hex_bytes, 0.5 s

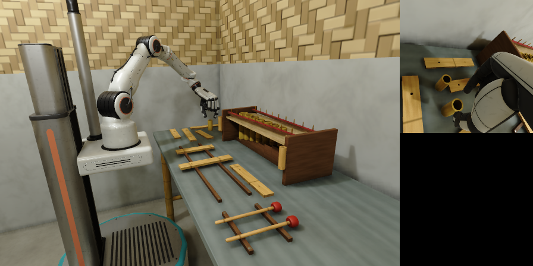R 54 327 1489, 0 100 -1, 89 -1 -45, 29, tips 21 32 176, 21 101 178, 9 62 105, -14 57 94, -30 56 84. Base. Camera 434, -1 29 96, 100 4 0

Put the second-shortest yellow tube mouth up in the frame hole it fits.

7FA7F78B8805823801DE080A8347FA8047BC7F18017FF80F80280780080C7FE809800800800
